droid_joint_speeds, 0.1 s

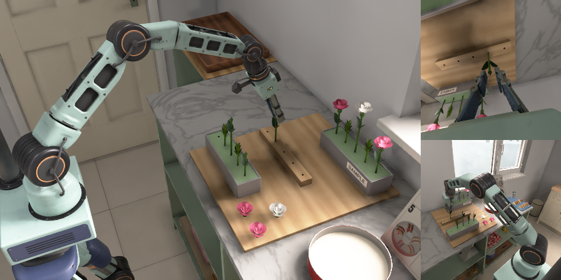R joints -20 49 -18 68 15 44 1, 743 107 158, 36 0 -93, 0 100 0, 24. Torso joints 399. Base. Camera 157 -936 1042, 25 73 -64, 93 -36 -6

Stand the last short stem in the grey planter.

[0.00, 0.01, 0.00, 0.01, 0.00, -0.01, 0.00, 0.83, 0.000, 0.000, 0.000, 0.00]
